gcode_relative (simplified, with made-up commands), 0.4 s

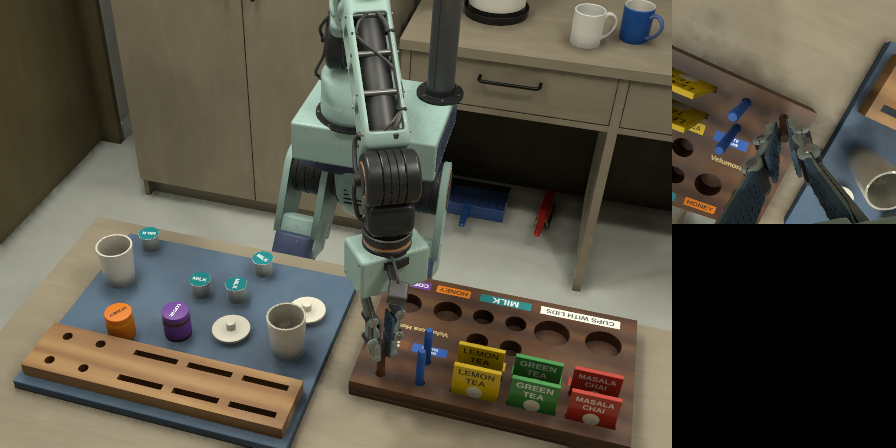R 538 182 92, 1 0 -100, 63 -78 0, 11. Base. Camera 1372 365 965, -76 -23 -61, -29 96 0

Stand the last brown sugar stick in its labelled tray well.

G91 G1 X0.0 Y-0.1 Z-1.9 A0.0 B0.0 C0.0 S8.3
